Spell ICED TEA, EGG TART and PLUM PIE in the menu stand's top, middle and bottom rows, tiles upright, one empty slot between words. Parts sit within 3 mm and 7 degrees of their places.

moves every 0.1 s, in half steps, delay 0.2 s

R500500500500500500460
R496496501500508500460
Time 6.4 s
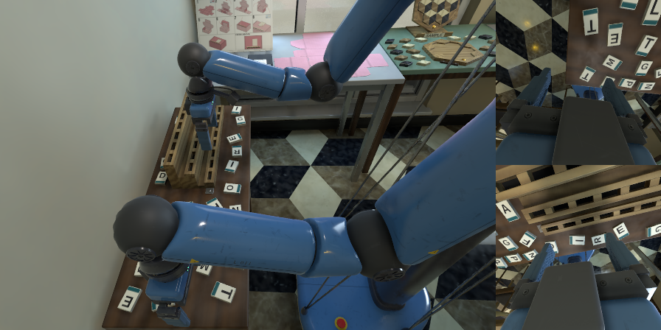C547 R466632398500600500507500600094e543594401 L467632290500600500507500600094e543597294

R491492504500520502460
R482488509499542504500
R470482514498564507500
R463478518496578507461
R461480518494586510500
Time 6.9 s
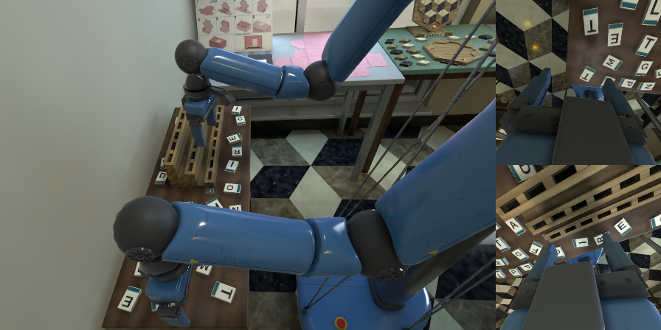C547 R464631399499600500524500597083e542593402 L467632290500600500507500600094e543597294

R461482518494588510500
R462484520492588508500
R460486522490588509500
R462488522490588509500
R463490524490588509500
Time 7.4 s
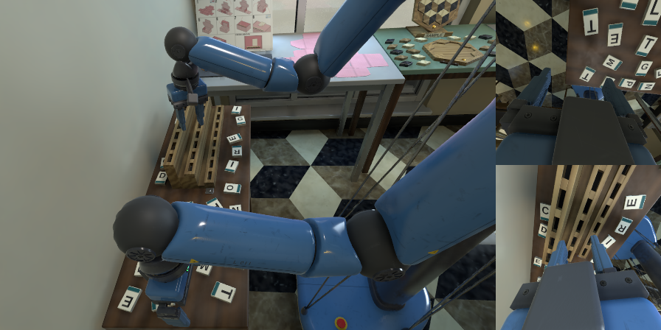C547 R452625405489599499590510542044e535589404 L466632290500600500507500600094e543597294

R465494523488588509500
R465496523486586510500
R465500523484586508500
R465502525482584509500
R467504525482582509500
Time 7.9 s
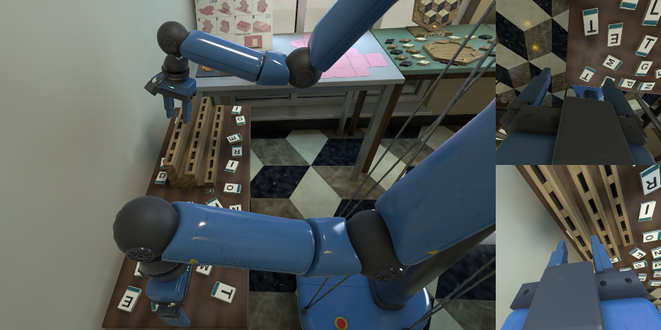C547 R441624411481598500590517459044e531586406 L466632290500600500507500600094e543597294

R474504521485566508500
R483502515491544506500
R491502506495524503500
hold
R502500500500502500500
